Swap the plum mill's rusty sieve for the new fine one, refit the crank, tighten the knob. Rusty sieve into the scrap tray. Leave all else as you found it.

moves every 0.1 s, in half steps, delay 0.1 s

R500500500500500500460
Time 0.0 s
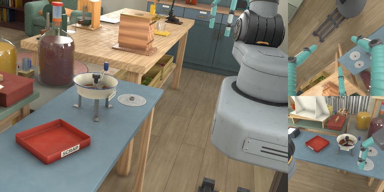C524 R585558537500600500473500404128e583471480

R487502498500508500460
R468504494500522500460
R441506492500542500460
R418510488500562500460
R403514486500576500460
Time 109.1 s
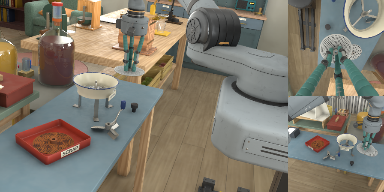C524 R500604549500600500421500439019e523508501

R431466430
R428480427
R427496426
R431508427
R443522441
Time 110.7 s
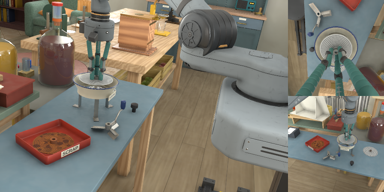C524 R473608522500600500421500439019e505505482

R500516500
R500518500
R500522500
R500528500
R500530500
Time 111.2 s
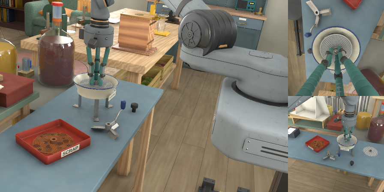C524 R473613522500600500421500439019e504508483

R500526500
R500520500
hold
R500502500
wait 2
R500502500500500500514
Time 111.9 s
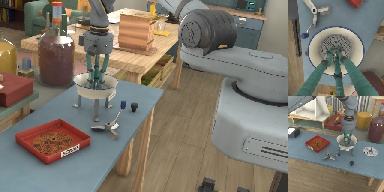C524 R473618522500600500421500439019e503511484

hold
hold
hold
hold
hold
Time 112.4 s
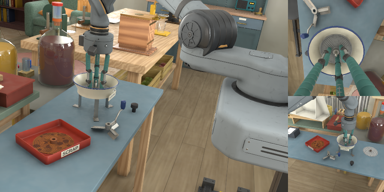C524 R473618522500600500421500439033e503511484

R500492500
R500472500
R500450500
R501434501
R503436494500498500500
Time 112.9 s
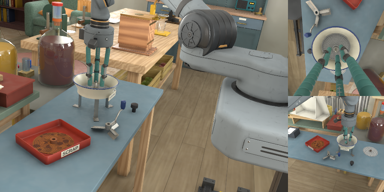C524 R473611522500600500421500439033e504507483

R508450485500496500500
R517466465500488500500
R530474438500478500500
R541486417499470499500
R545498407499464499500
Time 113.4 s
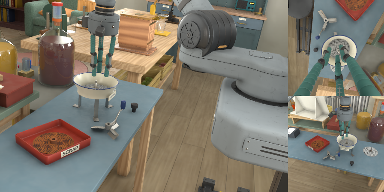C524 R478600512499600500429500430033e509495475

R547514409499460499500e516466440
R545530413499460499500
R536548424499466499500
R527562446499472499500
R517564468499480499500
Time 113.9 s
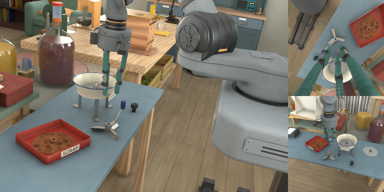C524 R488607489499600500457500410033e512487461

R506556486499490499500
R502538496
R500516500
hold
hold
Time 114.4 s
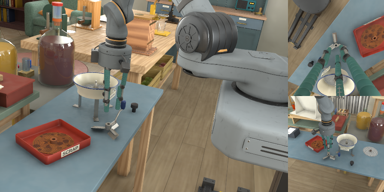C524 R490618486500600500463500407033e508492464

hold
hold
R500514500
R500532500
R497550500500502500500
R497558500
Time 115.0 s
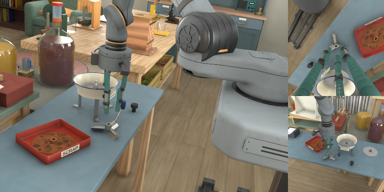C524 R490621486500600500463500407033e507495465

R500554500
R500544500
R500530500
R500518500
R500508500
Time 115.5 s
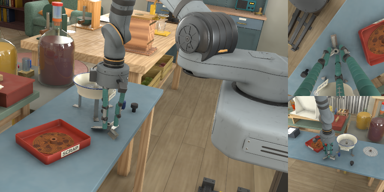C524 R490634486500600499462499407033e503505470

hold
R500500500
R500500500500502500466
hold
hold
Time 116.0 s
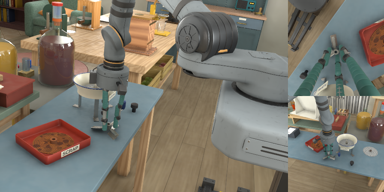C524 R490635486500600500461500408029e502506470

hold
hold
hold
hold
hold
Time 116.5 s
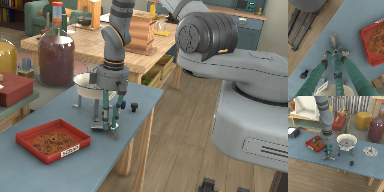C524 R490635486500600500461500408020e502506470

hold
hold
R500478500
R500454500
R500424500
R501404499
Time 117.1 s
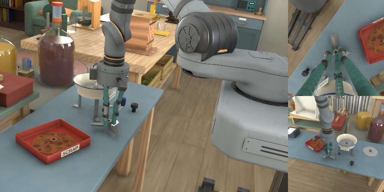C524 R490630486500600500461500408020e504502469

R500394500
R501396501
R500410503
R497428508500498500500
R484444530501494499500
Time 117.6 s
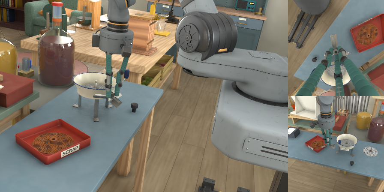C524 R490604486499600500461500408020e514484458

R473454554499492499500
R462468578499488499500
R455482593500486500500
R452496598501486501500
R452508595503486503500
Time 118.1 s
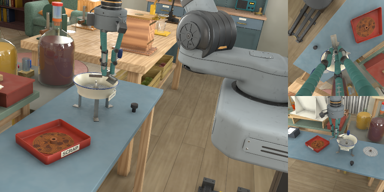C524 R482593502501600499470499405020e513486466

R459522583503488503500
R469534564503490503500
R480540537503494503500
R491538517
R497524503
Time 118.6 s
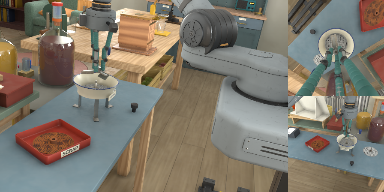C524 R473600522501600499480499402020e507500481

hold
R500498500
hold
hold
hold
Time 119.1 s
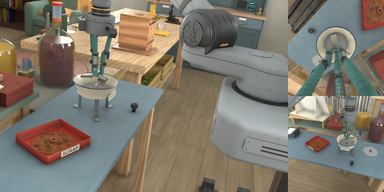C524 R473603522500600500480500402020e506501482

R500506500
R500512500
R500516500
R500516500
R500518500
R499522499
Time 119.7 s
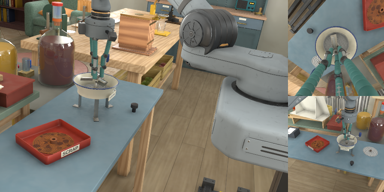C524 R473606522500600500480500402020e506503483

R499526499
R500528500
R500524500
R500520500
R500510500
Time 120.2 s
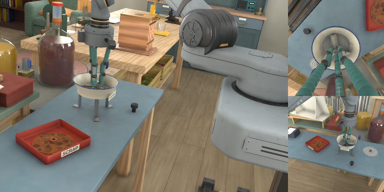C524 R473613522500600500480500402020e504507484

hold
hold
R500504500500500500514
hold
hold
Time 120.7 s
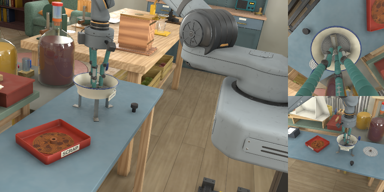C524 R473614522500600500480500402022e504507484

hold
hold
hold
R500488500
R500470500
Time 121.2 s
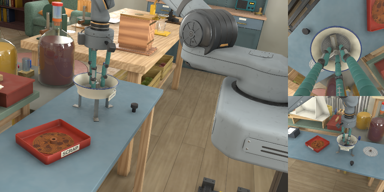C524 R473614522500600500480500402034e504507484

R501454501500498500500
R503448500500496500500
R514452503499484499500
R536462507499468499500
R560472513500446500509
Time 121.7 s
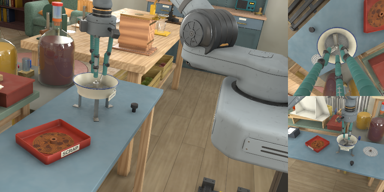C524 R475602522500600500488500401034e507501482

R579482515500424500500
R587494515499412499500
R584506515499406499500
R580516514499404499500
R577528513499406499500e537496523
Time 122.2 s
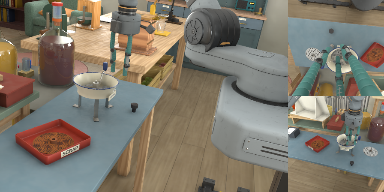C524 R496600526499600500560501420043e520491485

R569542513500412500500
R552558509500424500500
R534572507500444497500
R515584502500468497500
R503580500500486500500
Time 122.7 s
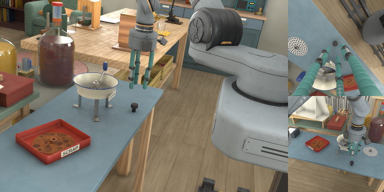C524 R511615529500600500597500475043e527494494

R500564500
R500538500
R500516500
hold
hold
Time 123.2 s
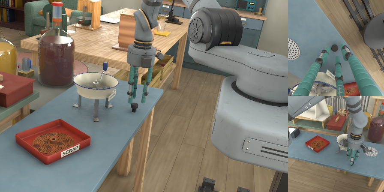C524 R511627529500600500598500479043e524504500

hold
hold
R497510506
R495522510
R498532507
R500534503
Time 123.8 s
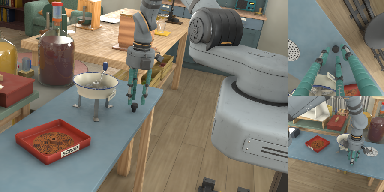C524 R510630530500600500598500478043e524506501

R500528500
R500518500
R499508501
hold
R500500500
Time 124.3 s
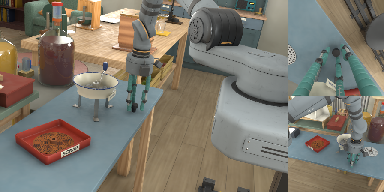C524 R510636530500600500598500478043e523511504

R500500500500500500473
hold
hold
hold
hold
hold
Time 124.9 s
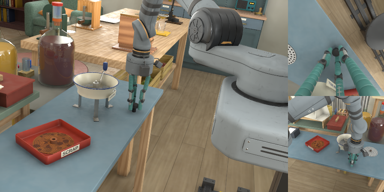C524 R510636530500600500598500478027e523511504

hold
hold
hold
hold
R500480500
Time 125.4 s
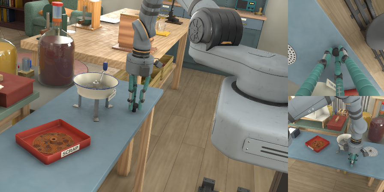C524 R510636530500600500598500478026e523511504

R500458500
R501432499
R500414497500498500500
R492402497500492500500
R480402496499486499500
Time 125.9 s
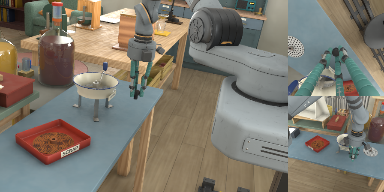C524 R510620530499600501598501480026e525500499

R461412493499480499500
R440424487499474499500
R422442482499470499500
R410460479500470500500
R401480477500472500500
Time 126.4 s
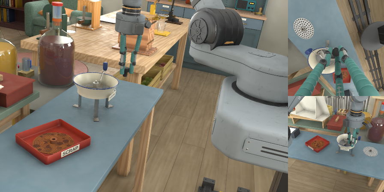C524 R495599527500600500600500502026e523490488

R401494477499474501500
R416510482499480501500
R437522487501486501500
R464530493501492501500
R483530496
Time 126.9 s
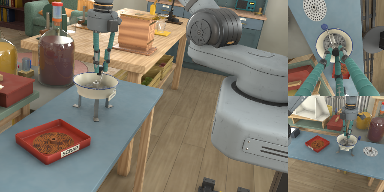C524 R474600522501600500598499521026e510498485

R497518500500498503500
R501506501
hold
hold
hold
R500504500
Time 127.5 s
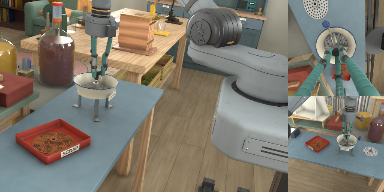C524 R473604522500600500598500522026e508500486

R500508500
R499510501
R500508500
R500508500
R500510500
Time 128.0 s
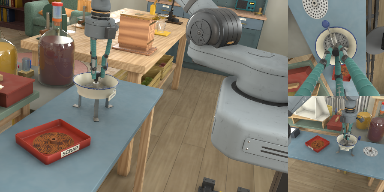C524 R473606522500600500598500522026e508501486

hold
hold
R501502501500504500500
R501502501500510500500
R501502501501528499500
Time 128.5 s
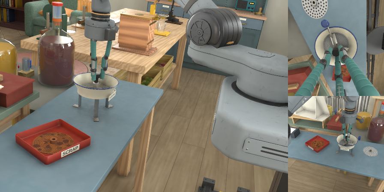C524 R473607522500600500598500521026e508501486

R501502501501550499500
R501502501500578500500
R501502501500598500500
R501502501500608500500
R500502500500610500500
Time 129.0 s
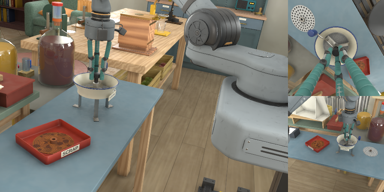C524 R473607522500600500594500465026e507502485

R500502500500612500500
R500502500500612500500e492510488
R501502501500610500500
R500502500500610500500
R501502501500612500500
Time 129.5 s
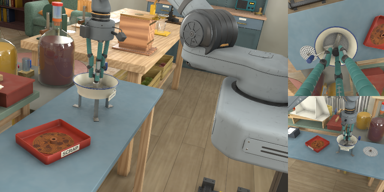C524 R473607522500600500517500401026e506503483

R500502500500612500500
R500502500500610500500
R500502500500610500500
R501502501500610500500
R501502501500610500500
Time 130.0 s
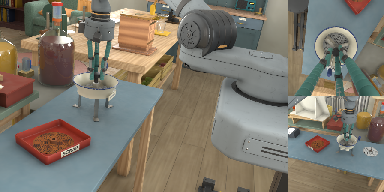C524 R473607522500600500423500436026e505505481

R501502501500610500500
R501502501500612500500
R501502501500612500500
R501502501500610500500e499516490
R501502501500610500500
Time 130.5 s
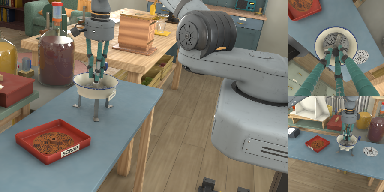C524 R473607522500600500406500534026e504508479

R501502501500612500500
R501502501500612500500
R501502501500610500500
R501502501500610500500
R501502501500610500500
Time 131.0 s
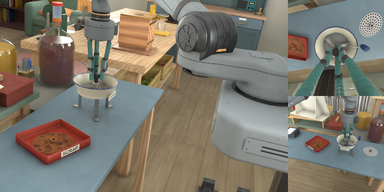C524 R473607522500600500482500598026e504512477

R501502501500610500500
R501502501500610500500
R501502501501598499500
R501502501501578499500
R501502501500546500500e500514497
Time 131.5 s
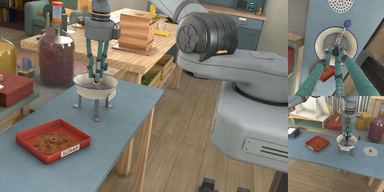C524 R473607522500600500573500568026e504515475

hold
hold
hold
R501500501500496500510
R501500501500490500507
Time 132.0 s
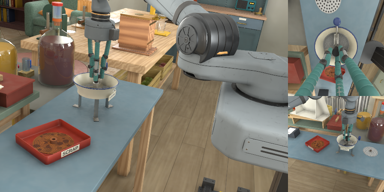C524 R473607522500600500586500552026e504516475

R501500501501472499500
R499500499500448500500
R497500497500420500500
R499500501500400500500
R500498500500392500500
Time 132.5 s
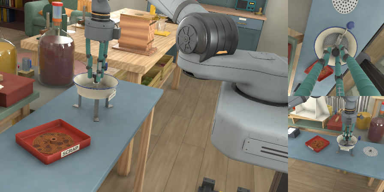C524 R473607522500600500552500585033e504515475

R500500500500390500500
R499500499500390500500
R500500500500390500500
R500500500499388501500
R500498500499388501500
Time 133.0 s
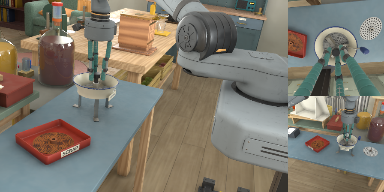C524 R473607522500600500453500588033e504511477

R500500500500390500500
R500500500500390500500
R500500500500390500500
R500500500500390500500
R500500500500388500500
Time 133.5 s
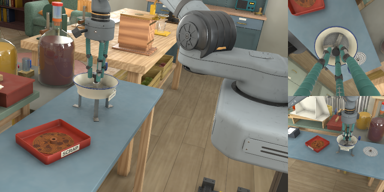C524 R473607522500600500400500504033e505507479

R500500500499388499500
R500500500499390499500e500498506
R500500500499390501500
R500500500499390501500
R501500501500390500500
